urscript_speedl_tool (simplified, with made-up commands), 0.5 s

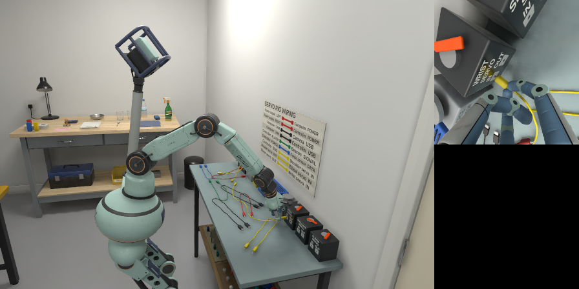R 335 750 1153, 43 89 13, -86 45 -23, 17, tips 0 28 101, 8 6 144, -8 7 144. Base. Camera 795, 1 32 95, 100 -3 0

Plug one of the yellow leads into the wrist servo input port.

speedl(in_tool([0.002, -0.001, 0.007, 0.00, 0.00, 0.00]), a=5)
rq_move(254)
set_thumb([0.000, 0.000, 0.002])
set_index([0.000, 0.000, 0.000])
set_middle([0.000, -0.002, -0.001])
set_base([0.000, 0.000, 0.000])
